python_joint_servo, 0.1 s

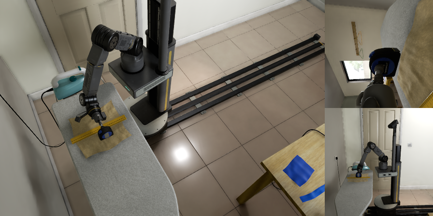R joints -31 39 -12 118 118 79 -82, 474 336 974, 15 98 -10, 27 -14 -95, 0. Torso joints 470. Base. Camera 665 968 2091, -38 -41 -83, -77 63 4
arm.servo_j([-0.535, 0.677, -0.204, 2.058, 2.064, 1.378, -1.434])
arm.gripper.move(0.000)
torso.move(0.470)
base.move(0.000, 0.000, 0.000)

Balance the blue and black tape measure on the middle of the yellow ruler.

arm.servo_j([-0.463, 0.667, -0.246, 2.112, 1.983, 1.464, -1.454])
